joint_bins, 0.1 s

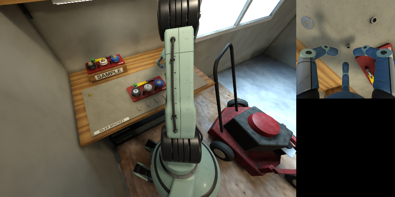R joints 69 30 88 11 59 -159, 184 -505 61, -1 1 -100, 10 99 0, 42, tips 0 -29 133, 25 14 132, -25 14 132. Torso joints 193. Base. Camera 10 144 574, 27 -54 -80, -90 -44 0

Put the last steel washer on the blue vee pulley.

132 140 110 128 135 125 75 128 128 128 128 128 128 128 128 128 128 128 128 128
